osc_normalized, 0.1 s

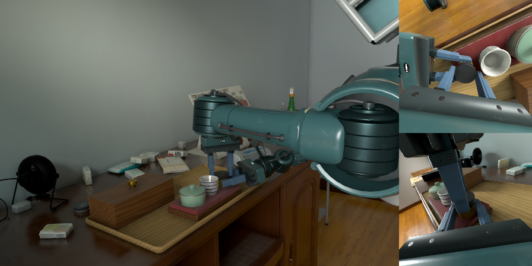R 510 -79 48, 61 78 -18, 79 -62 0, 42. L 513 -74 75, 0 0 -100, 61 79 0, 47. Base. Camera -59 784 438, 59 -78 -22, -80 -59 -4

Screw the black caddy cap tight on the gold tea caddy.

[0.000, 0.000, 0.000, 0.000, 0.000, 0.000, 0.44, -0.002, -0.004, -0.001, 0.004, -0.002, -0.005, 0.29, 0.000, 0.000, 0.000]
